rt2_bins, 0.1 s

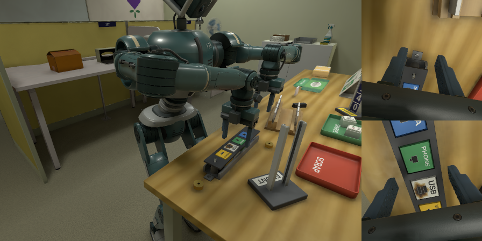R 341 20 894, 0 -1 -100, 96 28 0, 75. L 283 224 946, 0 0 -100, 96 27 0, 42. Base. Camera 740 -466 1266, -75 49 -45, 55 84 0

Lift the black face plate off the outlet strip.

0 128 127 123 128 128 128 82 128 128 128 128 128 128 158 128 128 128
